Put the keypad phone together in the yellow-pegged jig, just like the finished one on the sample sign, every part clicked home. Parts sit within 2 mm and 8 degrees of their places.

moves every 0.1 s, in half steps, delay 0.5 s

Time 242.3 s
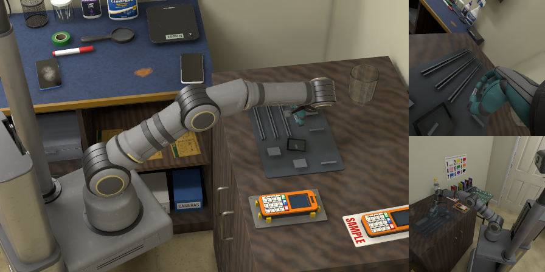C544 R557810582500600503480497598009t514523591i515553592m505538556e491752533

R507500377
R506500379498504500500
R506502379
R506506383498504500500
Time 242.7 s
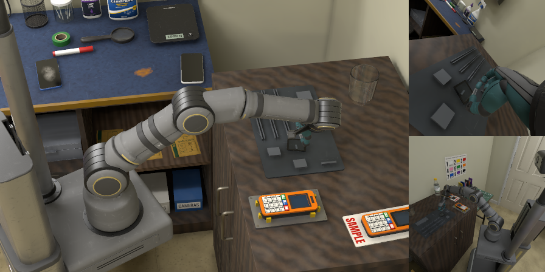C544 R558809563500600503482497598009t514523591i515553592m505538556e489749527

R507512393
R505520421500502500500
R503526454
R503520480
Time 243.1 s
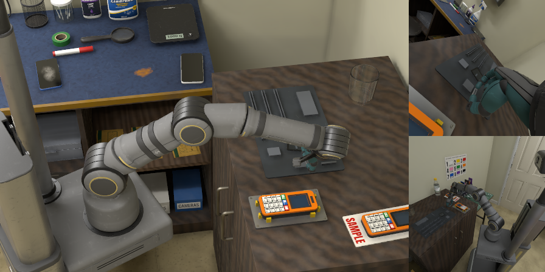C544 R559809540500600503484497599009t514523591i515553592m505538556e490749518

R502510494
hold
hold
hold
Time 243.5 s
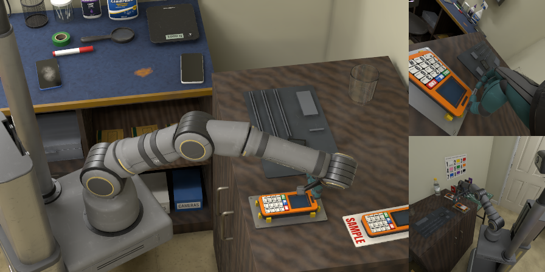C544 R560810521500600503486497599009t514523591i515553592m505538556e492753511

hold
hold
R500500502
hold
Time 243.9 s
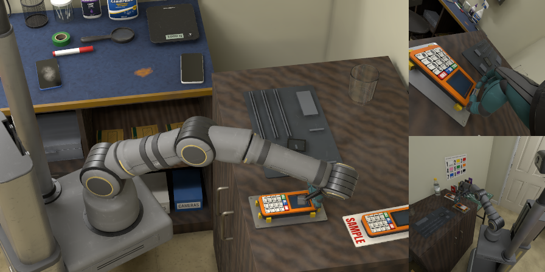C544 R560813518500600503486497599009t514523591i515553592m505538556e492755509

hold
R500502502t500505497i501493497
R498504504t500509496i502490496
R498508504m500500498
R498508502t500510496i502489495
R500508500
R500506500m500500499
R500510500
R500514500
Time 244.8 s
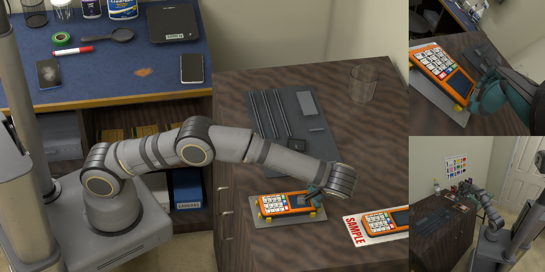C544 R560814519500600503486497599009t514523591i516553592m505538556e492754510

R500516500
R500516500
hold
hold
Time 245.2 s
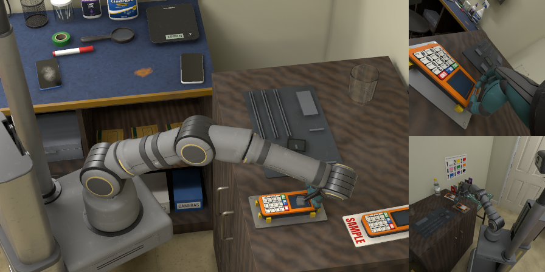C544 R560815519500600503486497599009t514523591i516553592m505538553e492754510

hold
R500510502
R500504502t501507497i500492497
R500502502t501502499i500497499
R500500502t500499500i500501500
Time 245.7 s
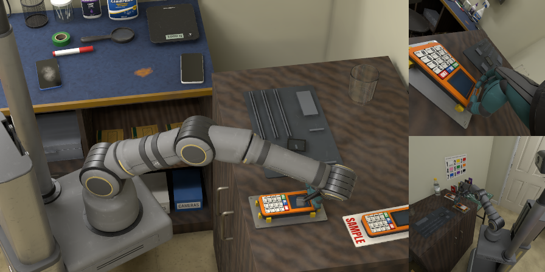C544 R560815519500600503486497599009t513523591i516553592m505538553e492755510

Rt500498500
R500498502t499500500
R500494500t499499500i500501500
R500490500t499497500i500503500
R499480508500502500500t499491500i499509500m500499503
R497472520t500489501i498514500m500499506
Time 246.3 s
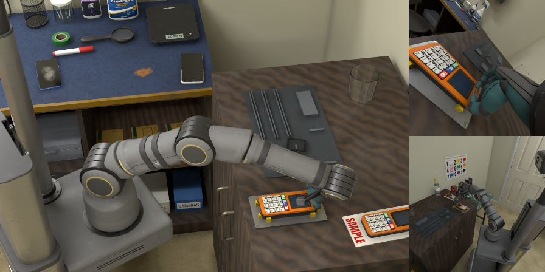C544 R560815519500600503486497599009t514523591i516553592m505538553e492755510

R495470548500506500500t500490500i498512499m500499506
R493478577500510500500i498507499m500500505
R491486601500514500500m500500504
R490494609500516500500i499501500
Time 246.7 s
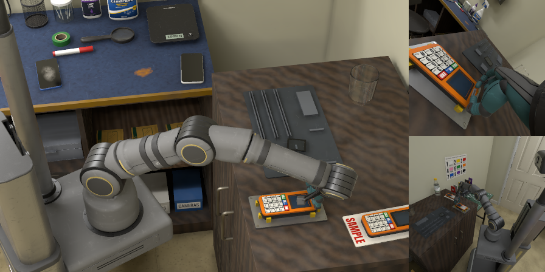C544 R560814519500600503486497599012t513522591i516555592m505538553e492754510

R488498611500518500500
R490500613500518500500
R488500613500516500500e479478548
R490504613500516500500
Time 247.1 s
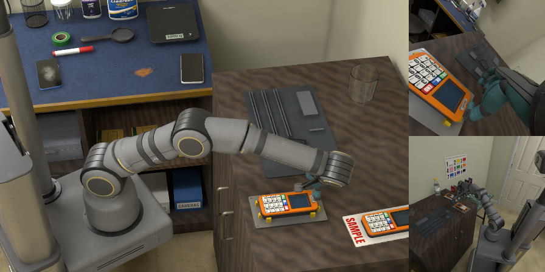C544 R560810527500600503490497599029t513510591i514568591m505536560e490750513

R489514603500514500500
R492528589502514500500
R494536557502510500500
R498538526500508500500
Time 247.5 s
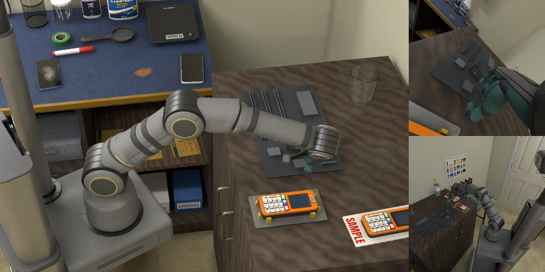C544 R557809549500600502502498600031t513509591i513569591m505536562e484743522

R500526506
hold
R500502500
hold
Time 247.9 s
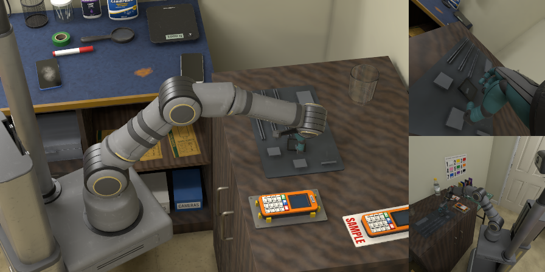C544 R556812566500600502510498600031t513509591i513569591m505536562e483742528

hold
R502502500
R504506502
R504510502
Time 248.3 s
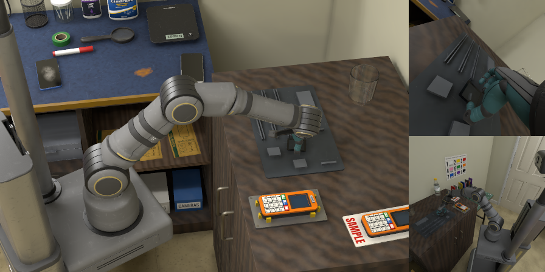C544 R555817569500600502513498599031t513509591i513569591m505536562e483743529

R502510500
hold
R500504498
hold
R500500500
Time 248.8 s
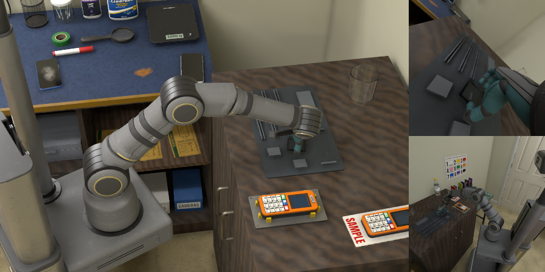C544 R556817569500600502513498599031t513509591i513569591m505536562e484743529

hold
R500500500
R500504500502500498500
R500508500
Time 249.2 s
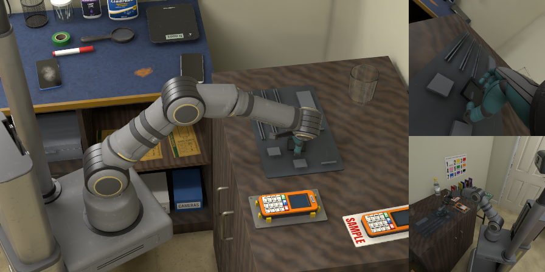C544 R556819569500600502513498599031t513509591i513569591m505536562e484743529

hold
R502504498
hold
Rt501505500i500495500
R500498500
hold
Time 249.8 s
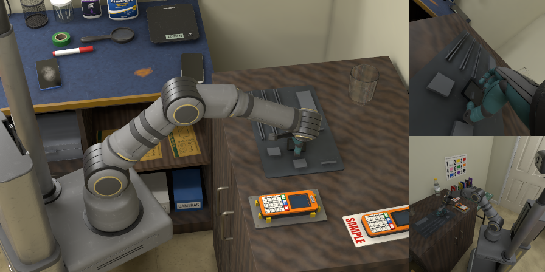C544 R556820569501600503513497599031t513509591i513569591m505536562e484743529

Rt501504500i501495500
R500500500t500500499i500498500
Rm500500498
Ri500499499
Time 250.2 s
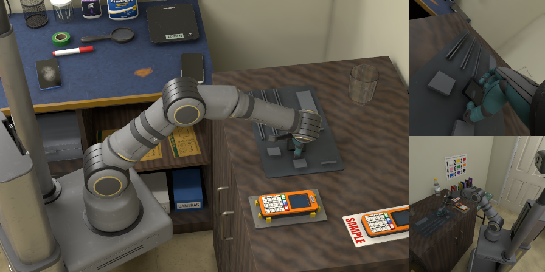C544 R556820569501600503513497599028t513511591i513567591m505536562e484744529

R500498500t499502500i500498499m500500498
R500496500
R500492500m500500499
R500486500t500501500
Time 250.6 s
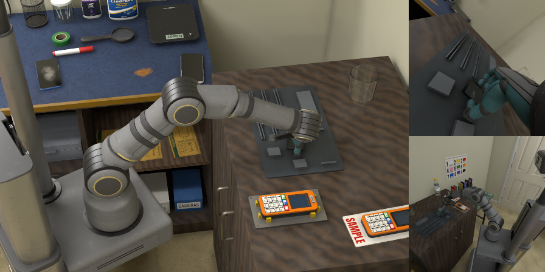C544 R556820569501600503513497599025t514513591i513565592m505536562e484743529

R500474500
R499460486500496500500t501501500i500499500
R497448462500492500500i500498500m500500503
R496454448500492500500i500499500
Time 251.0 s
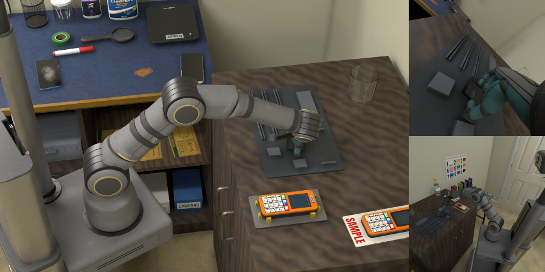C544 R556820569501600503513497599025t513513591i513565591m505536560e484743529

R497474462500494502500t500501500i500499500m500500501
Rt500503500m500500501
R502500498t500501500i500499500m500501500
Ri500500501m500500501
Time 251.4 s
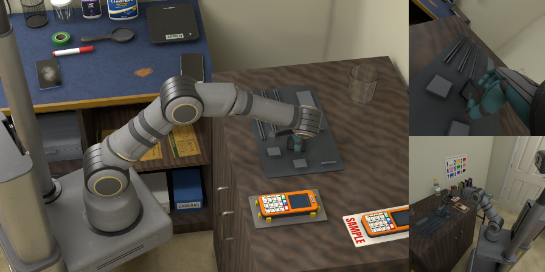C544 R556816569501600503512497599023t513514590i514563591m505536559e483742529

Rt500501500i500499500
R500500502m500500499
R501504508t500499500i500502500m500500499
R501510516500502500500t499494500i499506500m501500500
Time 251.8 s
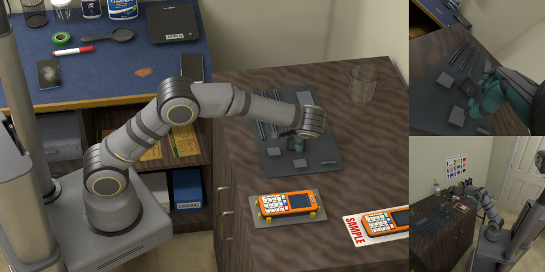C544 R555810562500600503508497600020t513516590i514561591m505536562e482741526

R502514522t499492500i499508500m500500501
R502516526500504500500
R502520528500504500500
R502524526500504500500
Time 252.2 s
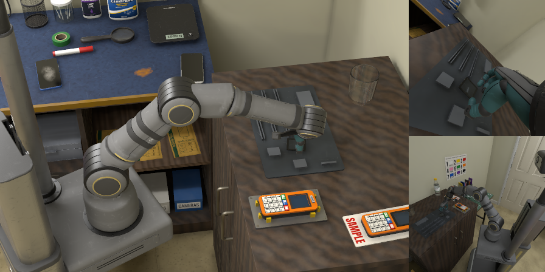C544 R555810563500600503508497600019t513517590i514561591m505537562e482741526

R501526518500504500500i500501500
R501522510
R500516504
R500512500
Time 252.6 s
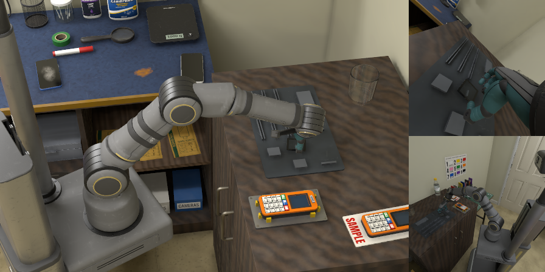C544 R556812566500600503510497599029t512510591i513568591m505537562e483742527

hold
hold
hold
R500504500
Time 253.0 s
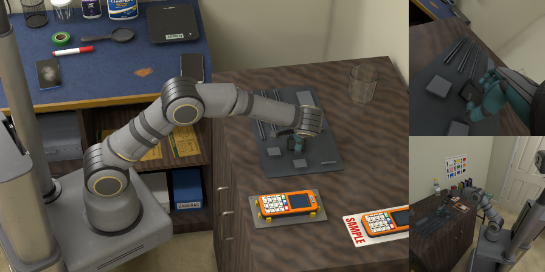C544 R556817570500600503512497599031t512510591i513569591m505537563e484743529

R500508500
R500510500
R500508498
R500506498
hold
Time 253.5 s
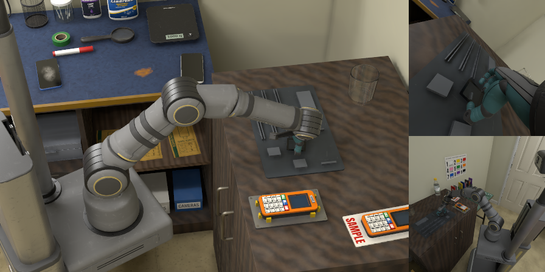C544 R556818569500600503512497599031t512510591i513569591m505537563e484743529

hold
hold
Rt501505500i501495501
hold
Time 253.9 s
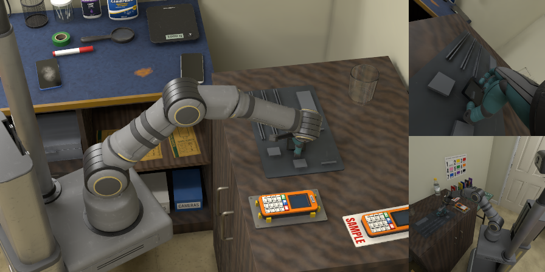C544 R556820569500600503512497599031t512510591i513569591m505537563e485744529

Ri500495500
Ri499499500
Rt500500499i500499499m500500499
Rm500500498
Rt500501500i501498499m500500497
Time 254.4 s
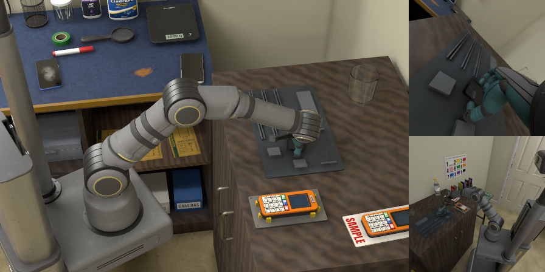C544 R556820569500600503512497599028t513511591i513567592m505537563e485744529

Ri500498500
R500500500
hold
hold
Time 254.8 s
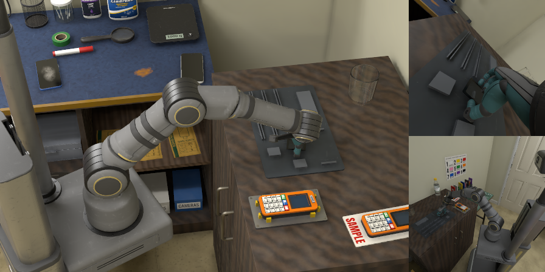C544 R556820569500600503512497599025t513513590i513565591m505537562e485744529

hold
R500498500
R500496500
R500494500
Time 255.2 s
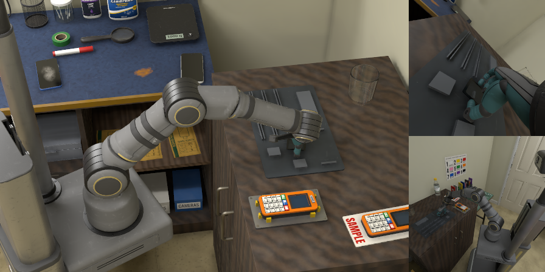C544 R556820569500600503512497599025t513513591i513565592m505537560e485744529

R500492500
R502490500
R502478500
R500466496498498500500
R498456472498494500500
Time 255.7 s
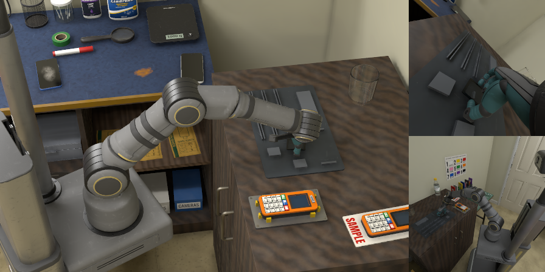C544 R556820569500600503512497599025t513513591i513565592m505537560e484744529

R496452442500490500500
R496462410500488500500
R494478392500486500500
R494492382500484500500
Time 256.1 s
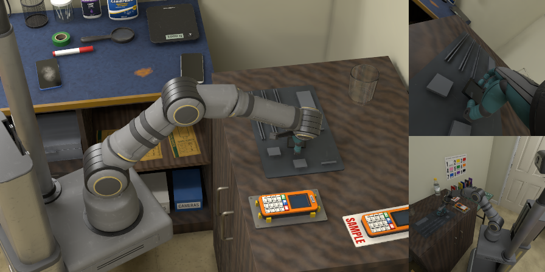C544 R556817569500600503512497599025t513513591i513565592m505537560e484743529

R494498380500482502500
R492500380500484502500
R492500380500484502500
R492504384500486500500
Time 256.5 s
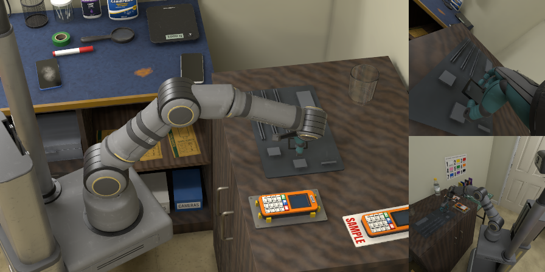C544 R555809556501600502505497600025t513513591i513565592m505537560e482741524

R495508394500486500500
R497516424498488500500
R497522452
R499518480
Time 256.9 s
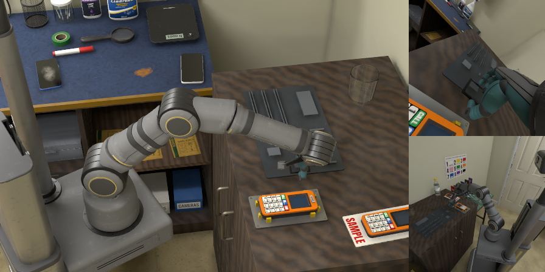C544 R554809537500600503496497600025t513513591i513565592m505537560e483742518

R499508492500498500500
hold
hold
hold
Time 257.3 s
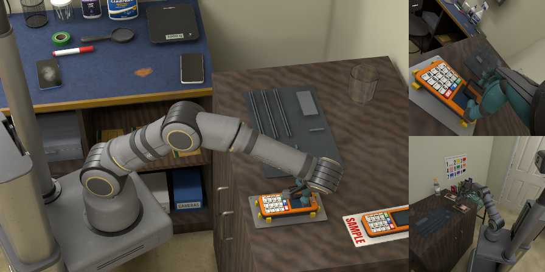C544 R553812518500600503487497599025t513513591i513565592m505537560e486746510

R502504502498500506500
R502510502497500512500
R502512502497498514500
R500512502499498512500
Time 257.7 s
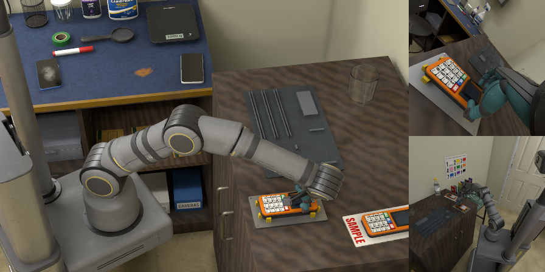C544 R552813517500600503486497599025t513513591i513565592m505537560e486746510

hold
hold
hold
R500500500
Rt499501500
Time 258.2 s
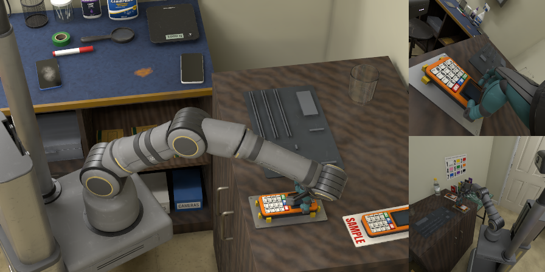C544 R553814517494600501486498599025t513513591i513565592m505537560e489749510

Rt500501500i500499500
Rt500499500i500501500
Rt500498500i500502500
Rt500497500i500503500
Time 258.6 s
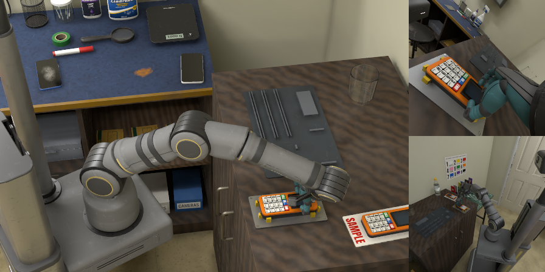C544 R552815517491600501485497599025t513513591i513565592m505537560e490751510

Rt499497501i500503500
Rt500497501
Rt500497501
R502502500t500497501
Rt500497501
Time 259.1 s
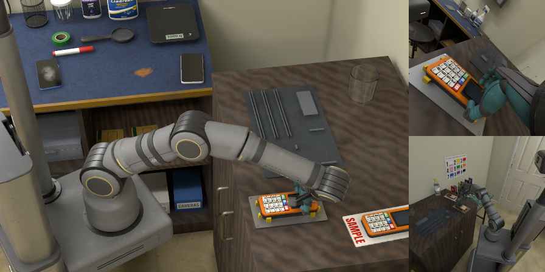C544 R552815517491600501485497599027t513512591i513566592m505537560e490751510

Rt500497501
hold
Rt500496501
R500500498
R500496498500500498500t499496501
R498492498499502490500
R498492500497504484500
R498492502497502484500t500502499i500501500m500500501
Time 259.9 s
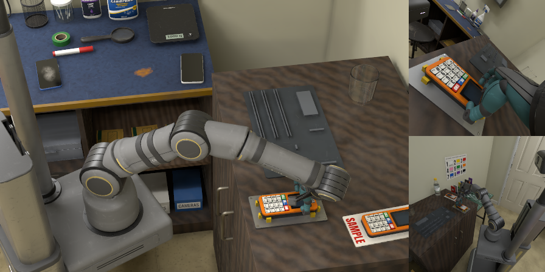C544 R552815518491600501485498599030t513509592i513568592m505537560e490751510

Rm500500502
R500498500500500498500t500503499
Rm500500502
R500500500
Rt500502499i500498500
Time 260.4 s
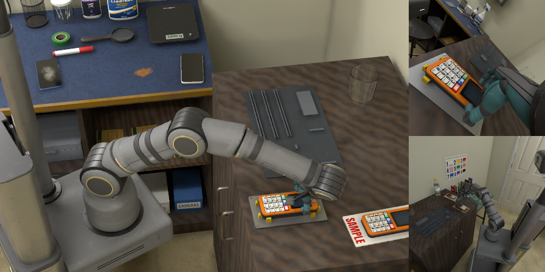C544 R552814517496600500486499599034t513506592i513568592m505537560e488748510

Rt501507499i501492500
Rt501511499i501489500
Rt501505500i501495500
Ri500495500
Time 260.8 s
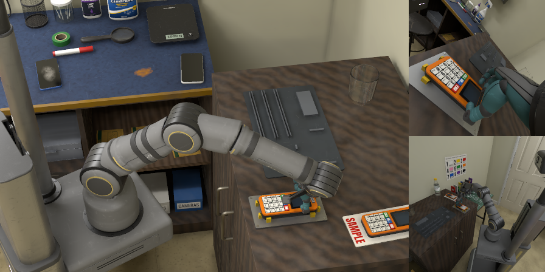C544 R552813517500600500487500599031t513509591i513569592m505537561e486746510

Rt500499500
Rt500500499
Rt500502500
Rt500501500i500499500
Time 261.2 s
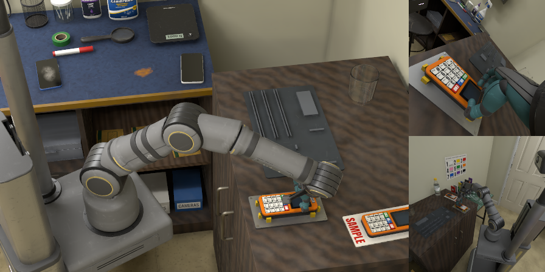C544 R552813517500600500487500599019t513517591i514561592m505537562e486746510

Rt500501500i500498499m500500499
Rt500502500i500500499m500500501
R500504500i500499500m500500499
R502508500i500501500m500500501
R502514500t501502500
R502516500
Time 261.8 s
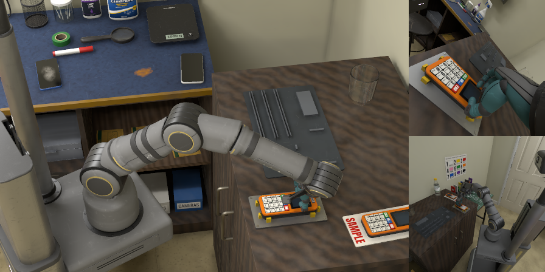C544 R552813517500600500487500599015t514519590i514557591m505536562e486746510

R500516500
R500520500
hold
Rm500500498
hold
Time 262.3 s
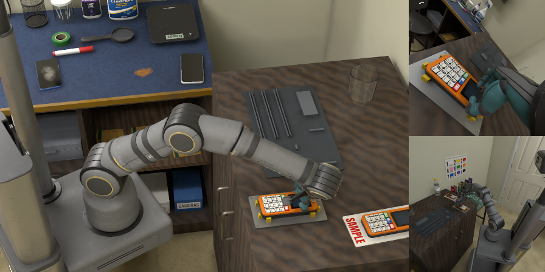C544 R553815517500600500487500599014t514521590i514558591m505536563e487746510

Rm500500497
hold
hold
R500508500
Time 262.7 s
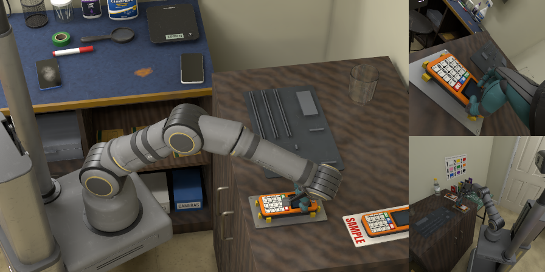C544 R553815517501600500487500599014t514521589i514558590m505537562e487746510

R500500500
R500494500t500500501
R500486500t500497500i500502501m500500502
R500472500t499491501i499509501m500500503
R500458500t499487503i499515504
R496438500t499484509i499518510
R490424501t499484512i499514512
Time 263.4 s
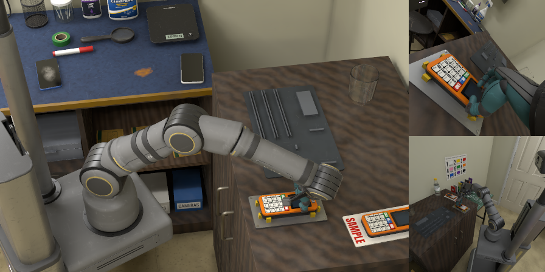C544 R553815517500600500487500599013t514521590i514558590m505536560e487747510

R472414498
R456416495
R441430492i500500501
R439450492
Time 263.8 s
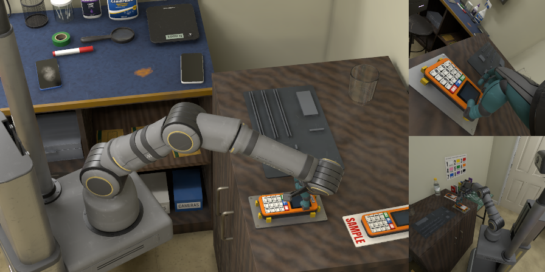C544 R552810517500600500487500599028t513511592i513569594m505536562e486745510

R449468494
R464480495
R480490497
hold
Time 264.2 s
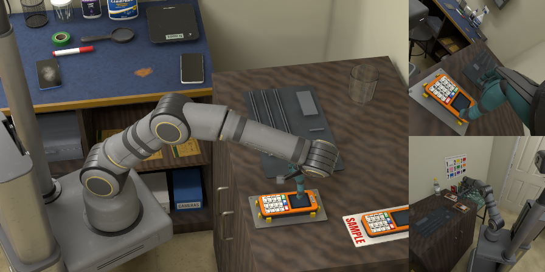C544 R547795517500600500487500599048t512498603i512580604m505536562e480740511

hold
hold
hold
hold
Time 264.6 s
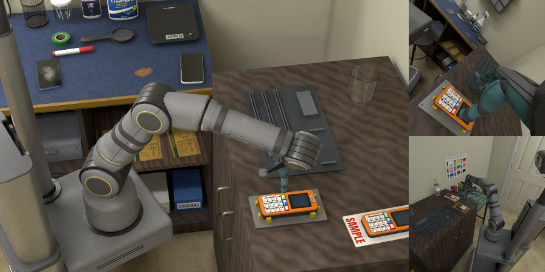C544 R538789515500600500487500599048t512498603i512581605m505536562e470733512

hold
hold
hold
hold
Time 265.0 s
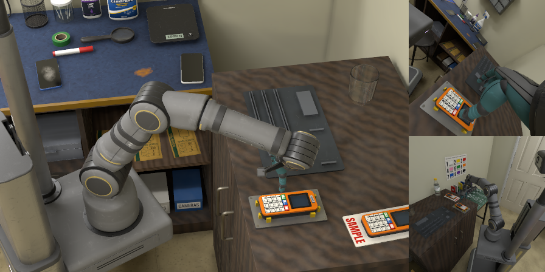C544 R538789515500600500487500599048t512498603i512581605m505536562e470732512

hold
hold
hold
hold
